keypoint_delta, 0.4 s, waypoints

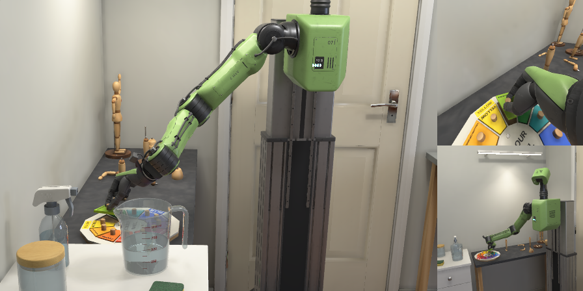R -306 588 1485, -52 81 -27, -48 -1 88, 3, tips 15 33 124, 16 57 126, 7 45 63, -10 42 56. Base. Camera 651, 1 26 97, 100 -2 0

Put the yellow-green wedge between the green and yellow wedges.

R497520501503500499508502491t501513496i502487495m500500500r500500500 B500500500
